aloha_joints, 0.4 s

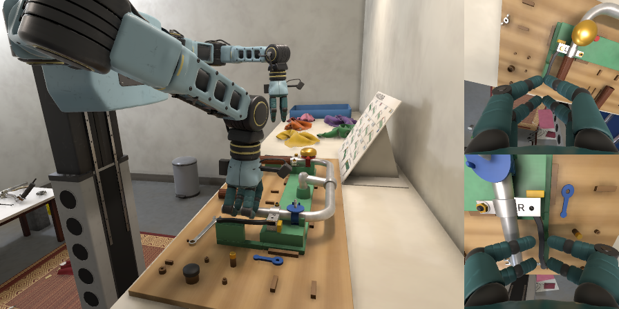R joints 87 39 -116 106 -97 66 -22, 409 -150 76, -6 0 -100, 1 -100 0, 13, tips 19 -15 108, 19 15 109, -19 15 109, -19 -15 109. L joints 78 84 -84 114 -93 86 -45, 404 367 205, 0 0 -100, 25 -97 0, 0, tips 19 10 130, 19 -6 127, -19 -7 128, -19 9 128. Torso joints 748. Base. Camera 564 -675 364, -30 92 -26, 95 30 -6
[1.363, 1.463, -1.458, 1.997, -1.626, 1.493, -0.781, 0.00, 0.019, 0.010, 0.130, 0.019, -0.006, 0.127, -0.019, -0.007, 0.128, -0.019, 0.009, 0.128, 1.527, 0.672, -2.024, 1.842, -1.690, 1.150, -0.387, 0.12, 0.019, -0.015, 0.108, 0.019, 0.015, 0.109, -0.019, 0.015, 0.109, -0.019, -0.015, 0.109, 0.748, 0.000, 0.000, 0.000]

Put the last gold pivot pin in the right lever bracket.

[1.363, 1.463, -1.458, 1.998, -1.626, 1.493, -0.781, 0.00, 0.019, -0.018, 0.110, 0.019, 0.030, 0.096, -0.019, 0.029, 0.097, -0.019, -0.028, 0.097, 1.543, 0.681, -2.014, 1.855, -1.675, 1.169, -0.389, 0.12, 0.019, -0.015, 0.109, 0.019, 0.014, 0.109, -0.019, 0.015, 0.109, -0.019, -0.015, 0.108, 0.748, 0.000, 0.000, 0.000]
